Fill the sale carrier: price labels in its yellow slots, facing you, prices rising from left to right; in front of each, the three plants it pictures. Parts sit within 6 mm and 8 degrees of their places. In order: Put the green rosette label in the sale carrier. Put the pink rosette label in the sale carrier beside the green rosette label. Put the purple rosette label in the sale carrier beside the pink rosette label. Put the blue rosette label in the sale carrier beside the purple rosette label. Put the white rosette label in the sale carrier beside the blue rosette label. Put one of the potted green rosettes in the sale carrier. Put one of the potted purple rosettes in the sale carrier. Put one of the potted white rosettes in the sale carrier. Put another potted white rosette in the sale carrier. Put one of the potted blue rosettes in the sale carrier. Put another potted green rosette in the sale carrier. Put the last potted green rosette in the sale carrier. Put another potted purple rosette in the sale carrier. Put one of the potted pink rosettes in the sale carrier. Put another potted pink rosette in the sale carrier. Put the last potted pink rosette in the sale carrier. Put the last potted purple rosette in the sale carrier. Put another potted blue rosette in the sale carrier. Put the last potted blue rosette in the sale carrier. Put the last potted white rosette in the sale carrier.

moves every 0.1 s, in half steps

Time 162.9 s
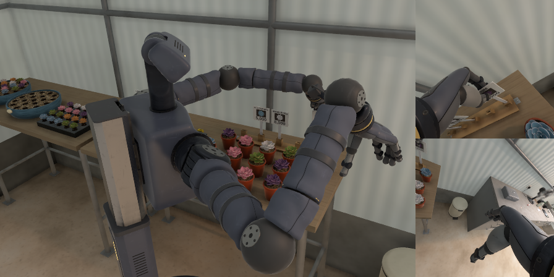C530 R581624426500600500590500544096t515488623i521606624m504606625r487607622l472604602e518624367 L604672584505599508447510416000t515460624i523447625m506447625r490460561l479460555e512627586

L467422490
L438432485t502485494r500499497l500500498
L417452502
L405474522r500499498l500499498e435474573
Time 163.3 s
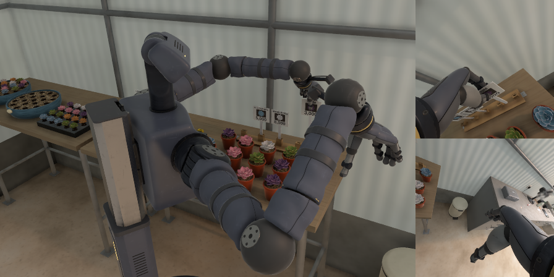C530 R581624426500600500590500544096t515488623i521606624m504606625r487607622l472604602e517624367 L590659583506599509447511416000t515460624i523447626m506447625r490459558l479460553e504619595

L401488538e428484574
L403496548r500499498l500499498e423496571
L405500554498498504500
L407502555
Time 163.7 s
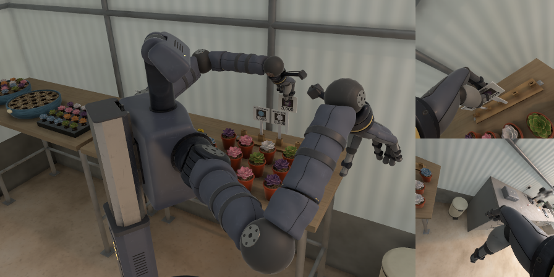C530 R581624426500600500590500544096t515488623i521606624m504606625r487607622l472604602e517624367 L568658593505600508448510415000t515460624i523447626m506447625r490458556l478459551e487617611

L408502557r499498499l500499499
L408500557
L408500557e402506541
L408500555499500502500e398508535
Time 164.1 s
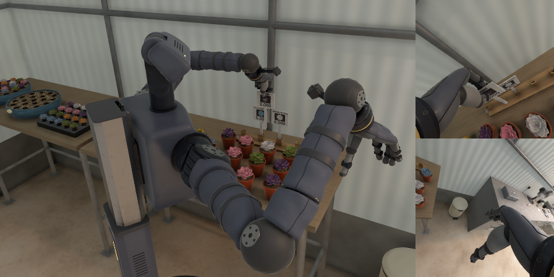C530 R581624426500600500590500544096t515488623i521606624m504606625r487607622l472604602e517624367 L548658606505600508448510415000t515460624i523447626m506447625r490457556l478458551e466620622

L409500554e397514528
L408502555e395516520
L408500555e392518512
L408500555497500501500e392520503
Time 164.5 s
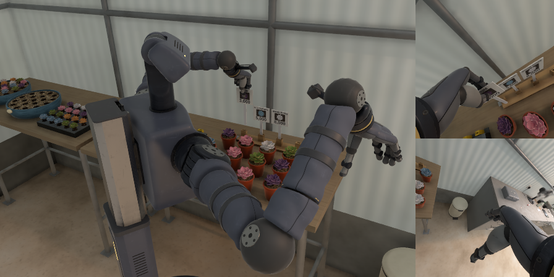C530 R581624426500600500590500544096t515488623i521606624m504606625r487607622l472604602e517624367 L527658618504600508448509415000t515460624i523447626m506447625r490457556l478458550e442623627

L408500555
L411500554
L411500554499498502500
L408500555
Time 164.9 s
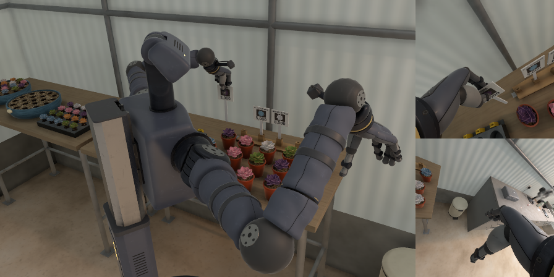C530 R581624426500600500590500544096t515488623i521606624m504606625r487607622l472604602e517624367 L507658631504600506448507415000t515460624i523447626m506447625r490457556l478458550e418629624

L408500555
L408498555
L409500554t501485494
L409500554499500502500e429534454
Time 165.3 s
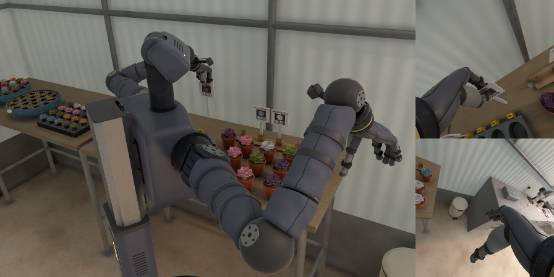C530 R581624426500600500590500544096t515488623i521606624m504606625r487607622l472604602e517624367 L487658643504600506448507415000t514460624i523447625m506447625r490457556l478458550e397636615

L409500554
L409500554
L407502550
L403504544e453528450
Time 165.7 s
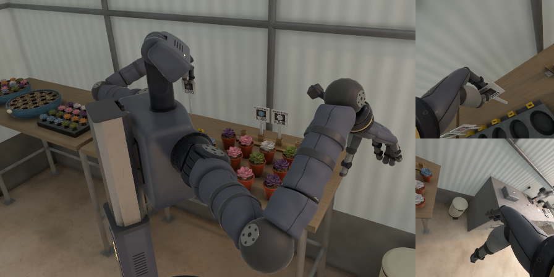C530 R581624426500600500590500544096t515488623i521606624m504606625r487607622l472604602e517624367 L466659654503600506448507415000t514460624i523447625m506447625r490457556l478458550e384643605

L402508537499498502500e456532449
L404516533e460530449
L413532524e465526449
L426544515
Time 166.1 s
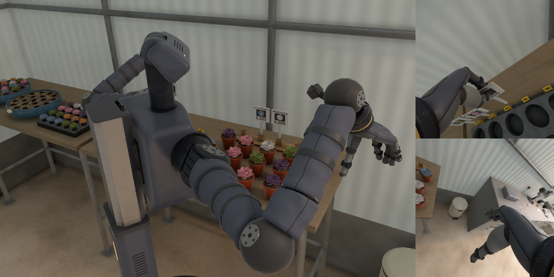C530 R581624426500600500590500544096t515488623i521606624m504606625r487607622l472604602e517624367 L446664661503600505449506414000t514460624i523448625m506447625r490457556l478458550e375649593

L456542508
L485534504
L499518502
hold
